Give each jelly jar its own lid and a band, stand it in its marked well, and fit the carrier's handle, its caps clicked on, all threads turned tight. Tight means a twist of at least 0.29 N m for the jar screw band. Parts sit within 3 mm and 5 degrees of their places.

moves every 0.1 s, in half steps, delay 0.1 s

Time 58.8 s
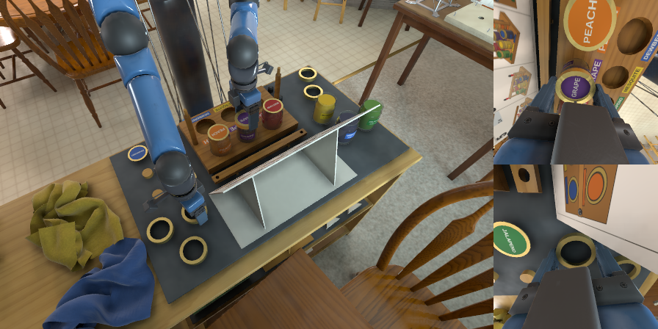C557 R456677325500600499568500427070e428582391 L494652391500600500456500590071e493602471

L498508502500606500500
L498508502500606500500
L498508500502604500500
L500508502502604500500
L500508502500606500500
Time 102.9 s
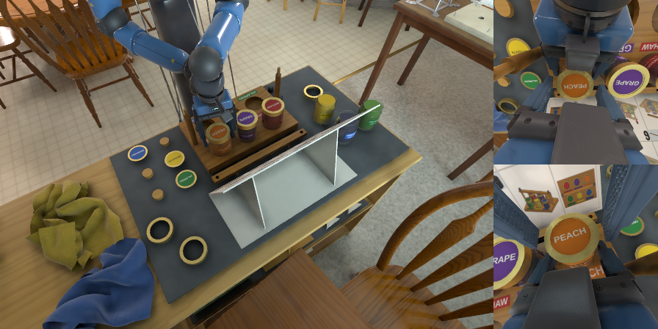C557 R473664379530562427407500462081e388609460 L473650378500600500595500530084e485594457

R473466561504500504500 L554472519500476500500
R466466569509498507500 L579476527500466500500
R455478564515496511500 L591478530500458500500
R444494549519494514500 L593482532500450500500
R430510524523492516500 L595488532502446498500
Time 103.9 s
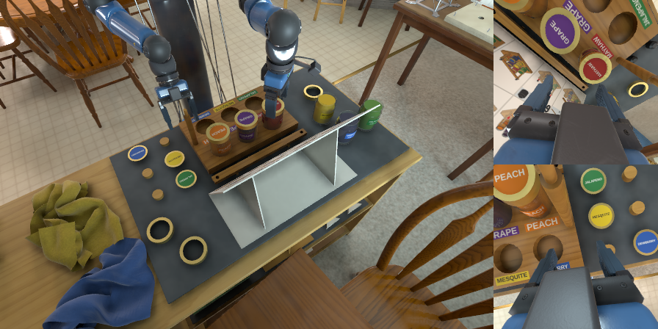C557 R442661396519587454413494452078e375602479 L517640393500600499542501591084e502601469

R425520466530488518500 L598506524500438498500
R421520465530488518500 L600510516500440498500
R416520459530488518500 L599514508502444500500
R414518455530490518500 L598518500502448500500
R414518455527490516500 L598520492500452498500
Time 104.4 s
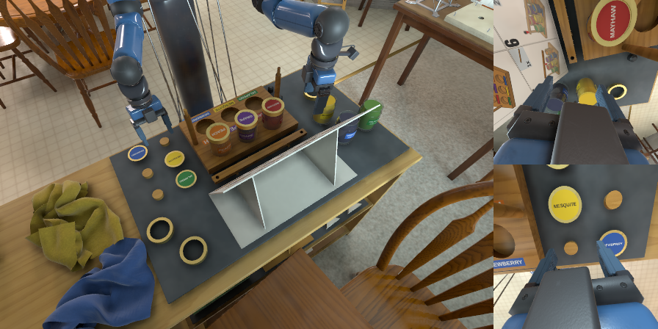C557 R418667386508598484420497440078e396608475 L547643399499600500479499598084e512599470

R420516459523492514500 L595524484500456498500
R441512469515496511500 L588524474500464498500
R464506479506498505500 L578522471500472498500
R483502491502498504500 L554516479500482498500
L531508487498490498500
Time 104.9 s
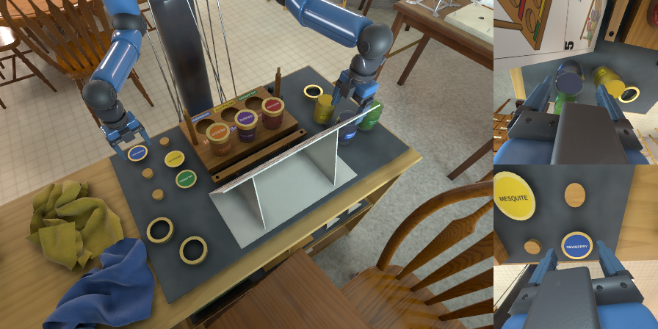C557 R402671377501600500424501435078e402610458 L571649393499600501446499584084e526588460

L513502493
hold
hold
L498500498500500500500
hold
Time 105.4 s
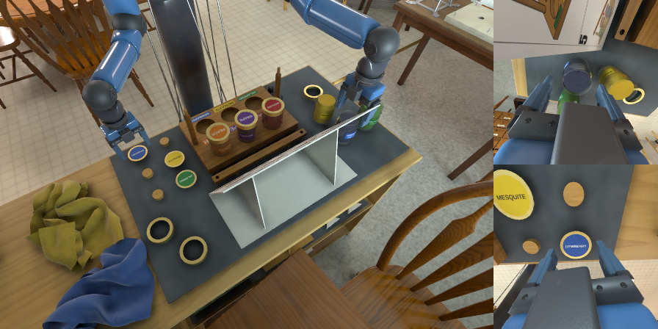C557 R402671377500600500424500435078e402611457 L574650392500600500444500583084e529585457

L500500500
L500504500
L500518500
L500532500
L500538500
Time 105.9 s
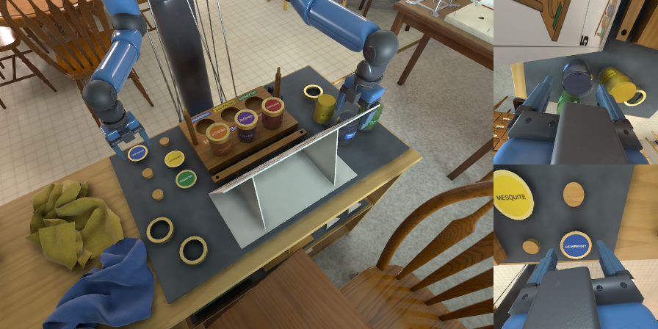C557 R402671377500600500424500435078e402611457 L574653391500600500443500582084e529585457

L500538500
L500536500
L500530500
L500520500
L500512500
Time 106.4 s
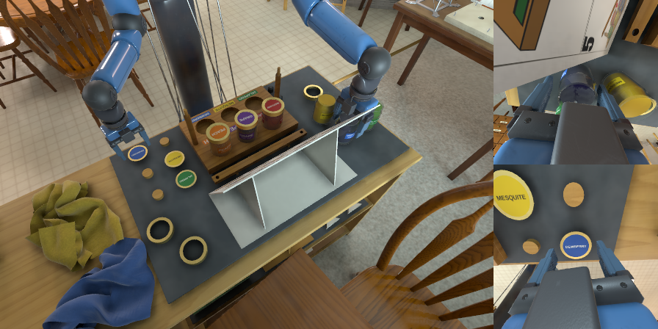C557 R402671377500600500424500435078e402611457 L574663391500600500443500582084e531582455

L500506502
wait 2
L500500500500500500460
L500500500500500500460
L500500500500500500460
hold
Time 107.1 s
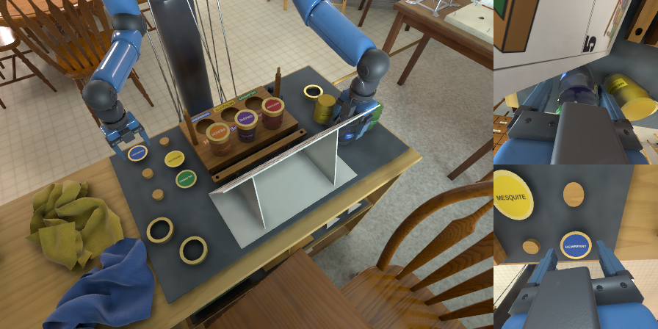C557 R402671377500600500424500435078e402611457 L574664391500600500443500582084e531581454

hold
L500498498500500500460
L500498500500500500490
L500498500500500500490
L500494500500500500490
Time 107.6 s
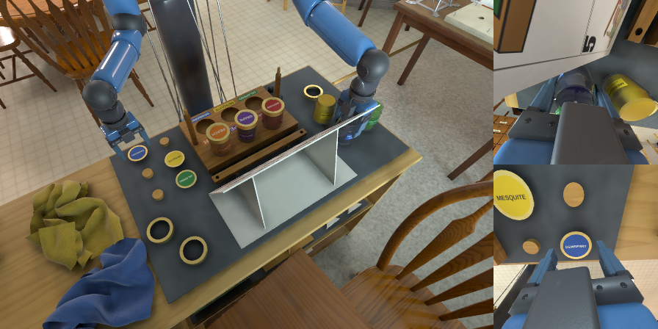C557 R402671377500600500424500435078e402611457 L574664391500600500443500582069e531581454

L500482500
L498464500
R498500500 L496436500
L490412501
L476404502
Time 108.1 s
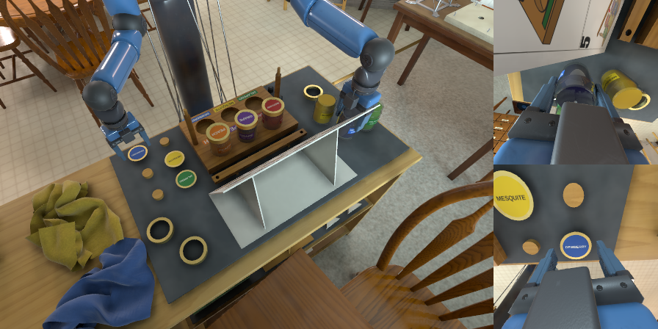C557 R402671377500600500424500435078e402611457 L574657391500600500443500582069e529584457

L458410506
L441430511
L425454518
L412484530
L409506538500498500500
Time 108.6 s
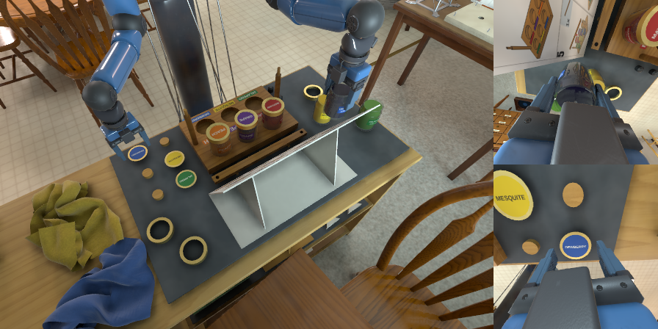C557 R402671377500600500424500435078e402611457 L561637394500600500443500582069e521592462

L414522552
L423530561
L436534574
L451532583
L468526593502498502500
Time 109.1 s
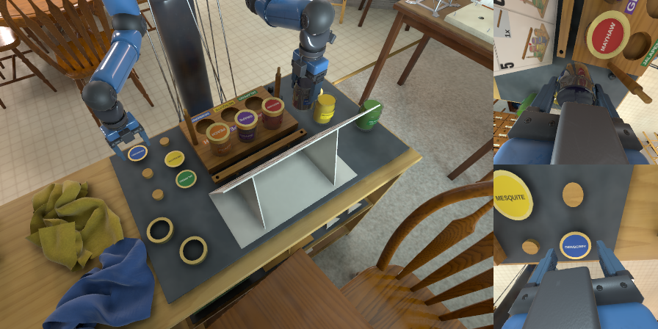C557 R402671377500600500424500435078e402611457 L539643409501600499443501582069e507605480

L480520598
L489514601
L488510599
L482506592
L475504578
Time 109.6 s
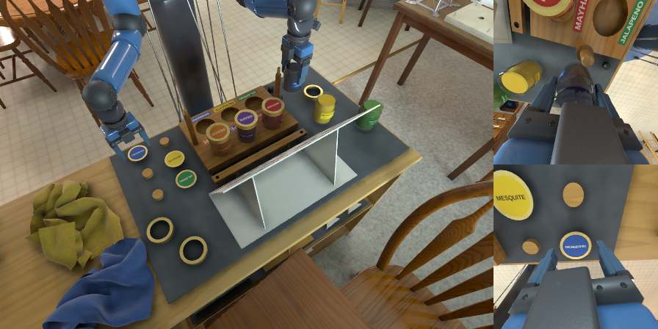C557 R402671377500600500424500435078e402611457 L534649436500600500442500581069e496610504

L460502554500498500500
L442502525
L425502494
L413502471
L410502456
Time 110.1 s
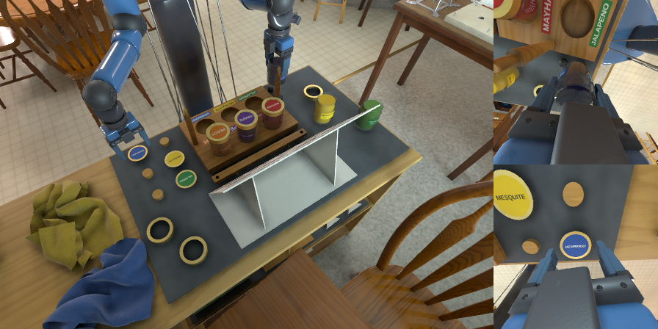C557 R402671377500600500424500435078e402611457 L520650448500600500441500581069e489610519

L413502445
L414502439500498500500
L416502437
L418502435
L418500433
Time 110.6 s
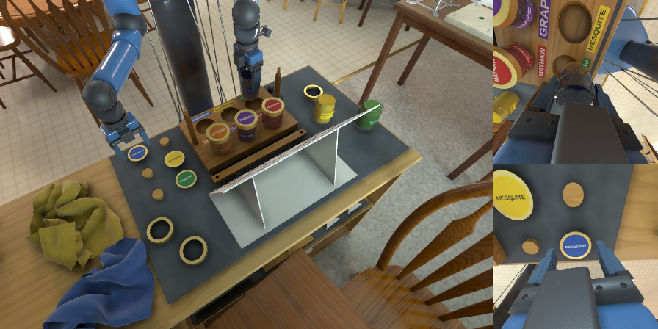C557 R402671377500600500424500435078e402611457 L494652432501600500441500580069e493611511

L420500431
L420502431
L422502430
L424500430
L426500432498498502500
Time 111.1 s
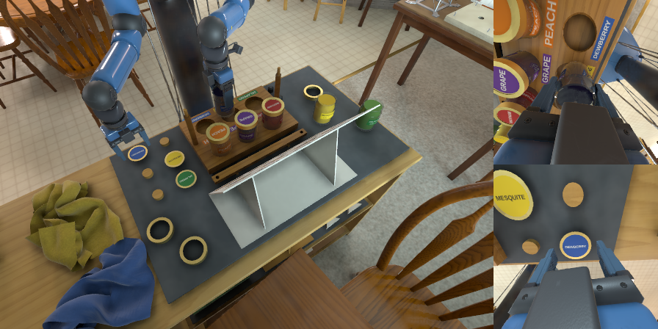C557 R402671377500600500424500435078e402611457 L474653415501600501441500580069e490609492

L432500438
L452498454
L472496472500500500500
L487496489
hold
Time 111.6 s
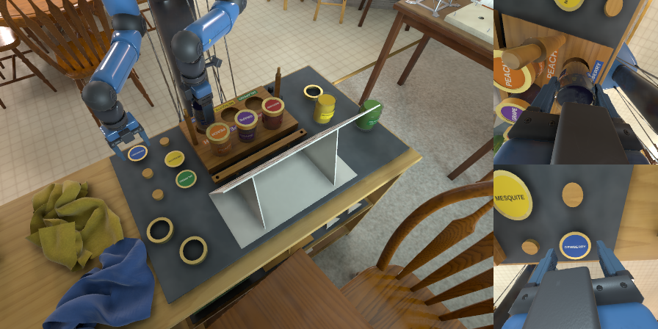C557 R402671377500600500424500435078e402611457 L458654401500600500440500580069e483604477

L500496500
hold
R500500500 L500500498
R500508500 L500510500
R500514500 L500518500
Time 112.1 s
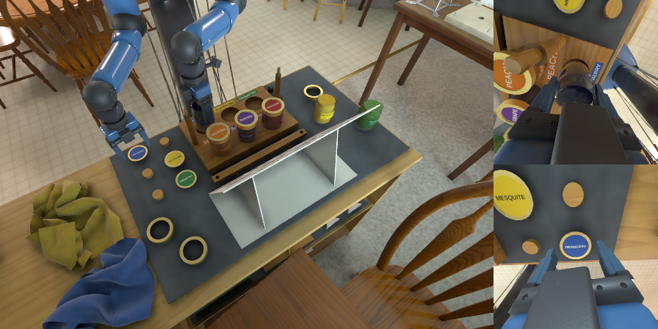C557 R402671377500600500424500435078e402611457 L458655401500600500440500580069e483604477

R500516500 L500522500
R500514502 L500520500
R502510500 L500516502
R502506500 L500508500
R500502500 L500502500
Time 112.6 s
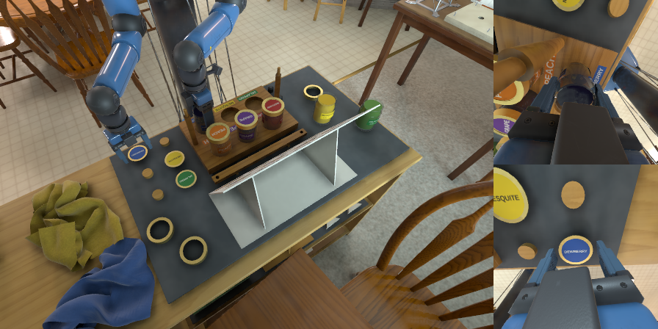C557 R402675377500600500424500435078e402611457 L458660401500600500440500580069e483604477

hold
R500500500500500500483 L502500500500500500515
L502502500
hold
hold
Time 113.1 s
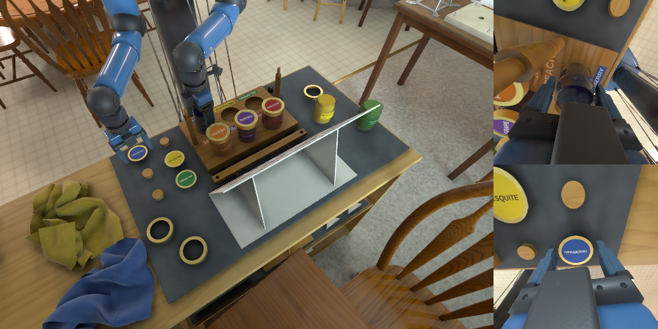C557 R402675377500600500424500435078e402611457 L458661401500600500440500580076e483604477

hold
hold
hold
R500492502500502500496 L498490502
R500480502 L498476500
R513468507500500500500 L500462500
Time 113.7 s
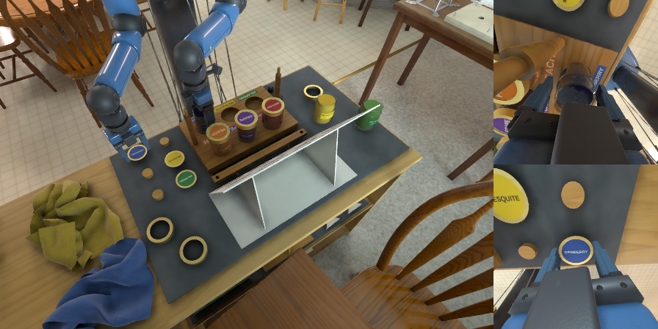C557 R402675377500600500423500436064e402611457 L458660401500600500440500580084e483604477

R531460513498498500500 L502448500
R550452522492498499500 L514448501
R567442528486498495500 L532458499
R577440534485498493500 L560468499500498500500
R583442533487498491500 L586474499500496500500
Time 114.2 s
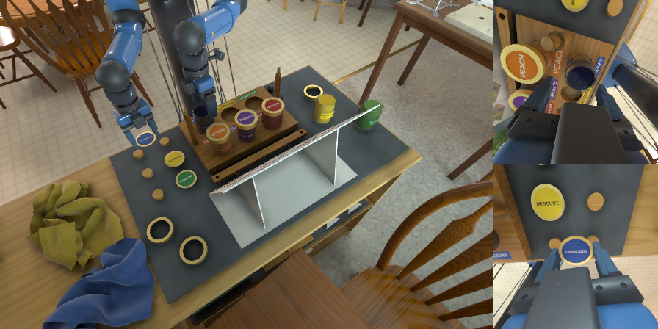C557 R413662381501600493424496435064e400610464 L461648401500600500440500580084e484604476

R585446535493498493500 L602482499500496500500
R588452539501498494500 L608488499500496500500
R588464541510498497500 L606494501500496498500
R590476542516498503500 L607496503500494498500
R592490542517498507500 L609500505
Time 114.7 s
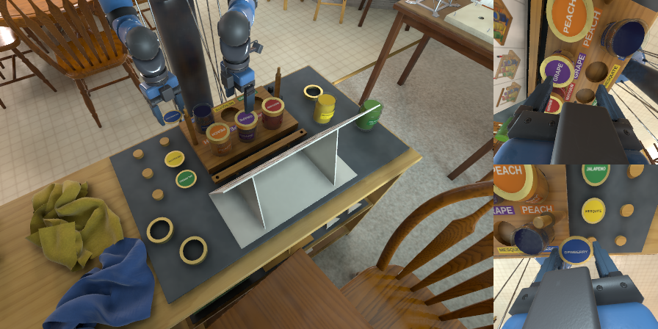C557 R439648393505600491425498434064e395609465 L492643400500600499437500577084e492605478

R588502539513498507500 L607504509500496500500
R571508530508500505500 L606508513500494498500
R548508520 L606510519502494498500
R525506510502500500500 L604512523502494498500
R508502503 L602512523500494498500
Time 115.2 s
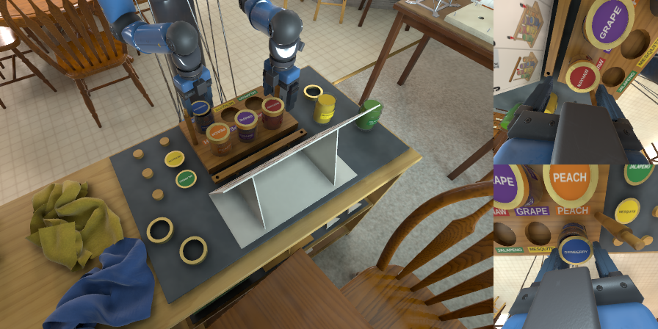C557 R458649401500600500426500433064e400611454 L522645404499600500433499574084e501605479

L603512525
R500500500 L603512527500496500500
L601512527
L597512528500498498500
L576510526500498498500
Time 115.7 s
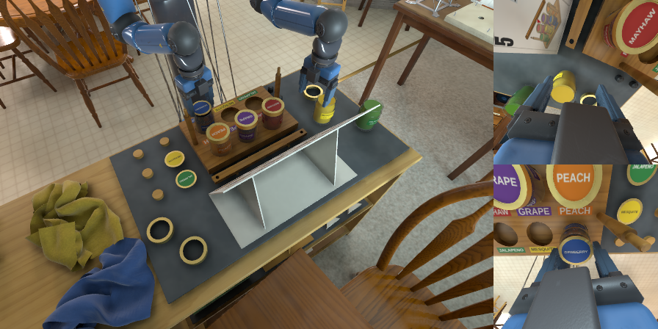C557 R458649401500600500426500433064e401611453 L548649410499600500430499572084e510604479

L550504516500498498500
L525502508
L508500503
hold
hold
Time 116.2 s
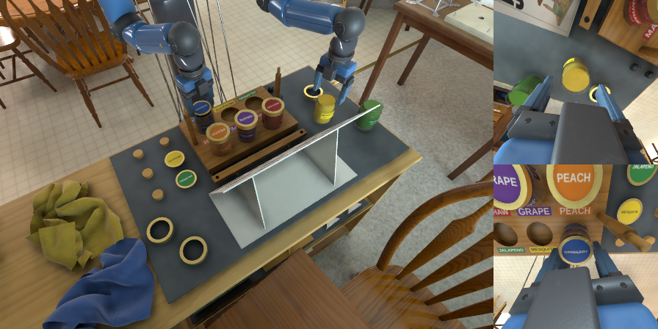C557 R458649401500600500426500433064e401611453 L561650414500600500429500571084e515603479

L498502500
R500502500 L498516500
R500504500 L500532500
R500504500 L500540500
R500504502 L500540500
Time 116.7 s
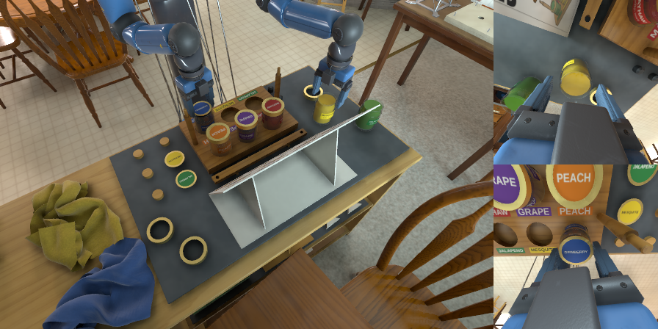C557 R458649401500600500426500433064e401611453 L560654414500600500429500571084e515603479

R500504502 L498536500
R500504500 L498530500
R500504500 L500522500
L500514500
L500506500
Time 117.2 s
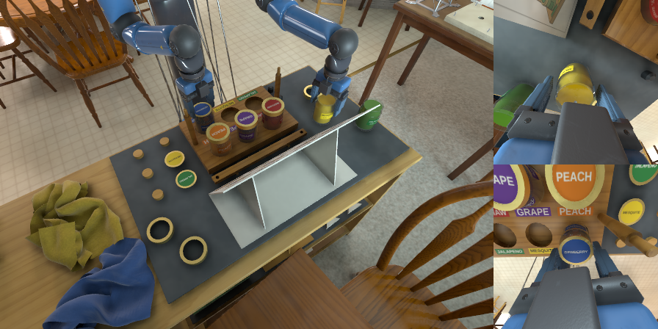C557 R458651401500600500426500433064e401611453 L560663414500600500429500571084e514603479

hold
hold
R498500500500500500514 L500500500500500500460
L500500500500500500460
L500498500500500500460
L500498500500500500460
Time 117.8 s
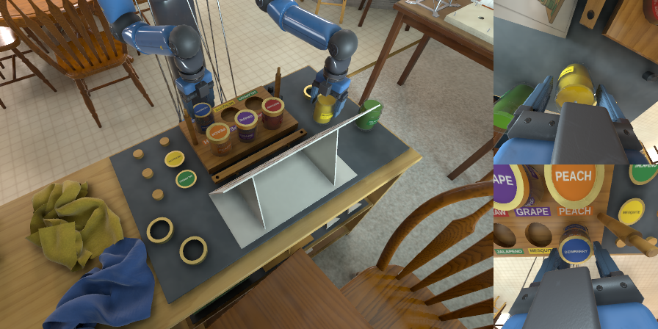C557 R458651401500600500426500433066e401611454 L560664414500600500429500571084e514603479

L500498500500500500490
L500498500500500500490
R500494502 L500498500500500500490
R496484504
R483482517 L500492500
R461492537500500498500 L500480500
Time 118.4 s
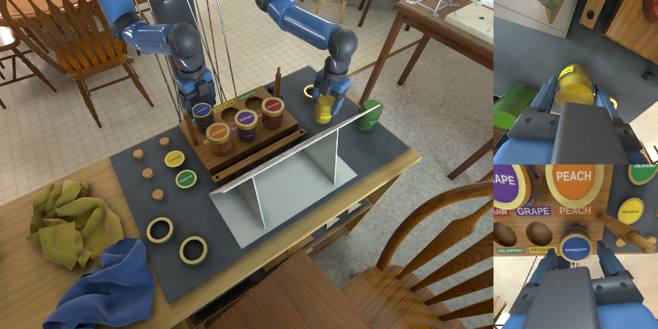C557 R458650401500600500426500433078e400611454 L560664414500600500429500571069e514603480

R444506545496500496500 L493468509
R429518540494500495500 L480464524
R425526516491500493500 L460466544
R434532480492500495500 L441468561500498500500
R449538446 L430474570
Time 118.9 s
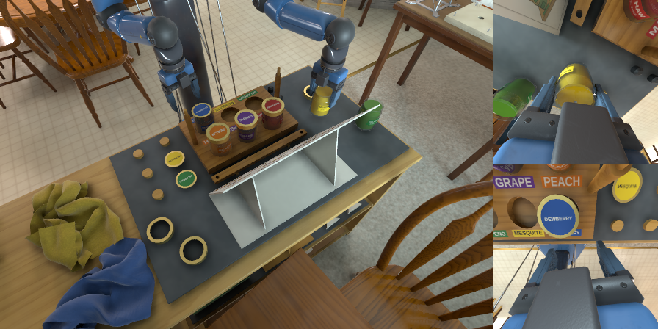C557 R442652410504600496426500433078e385607470 L556657419500600500429500571069e510606485

R463542419 L424478571
R476542404500502504500 L421480565
R485540399505502508500 L415480560
R495538400507500507500 L406482550500498500500
R504536405506500505500 L401482535
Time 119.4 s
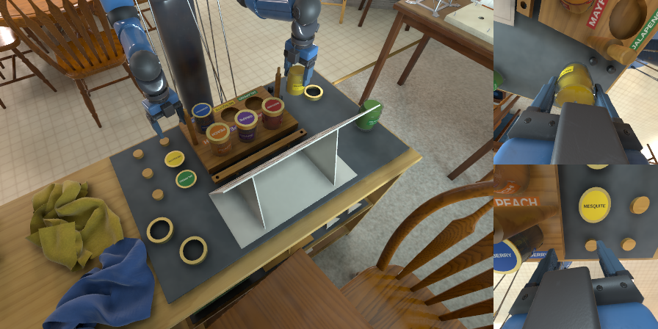C557 R433663389503600496425499434078e397610463 L535651438500600500429500570069e495611506

R509530421506500503500 L397486513
R511518447 L397492489500498502500
R510510471 L401498466
L407504448
L414508435
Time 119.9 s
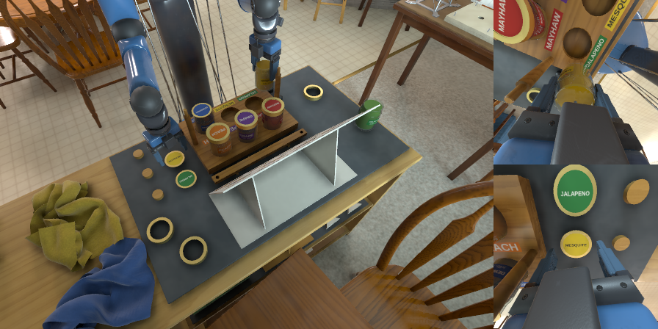C557 R434671371500600501425501433078e405610445 L507649439501600500427501569069e492610516

L418510429
L421512426500498502500
R500500498 L429514424
L444512435
L462506455
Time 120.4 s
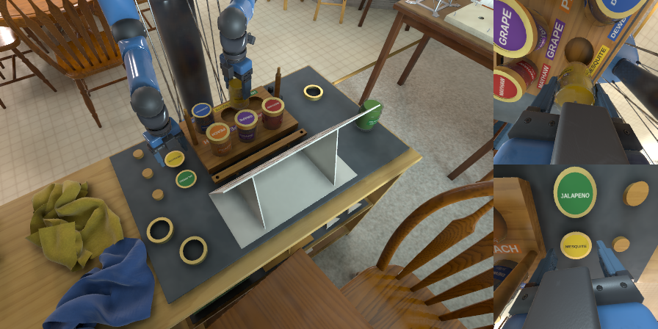C557 R434671371500600500425500433078e405610445 L487652423500600500427500568069e492610498

L478502476
hold
L498496498
hold
hold
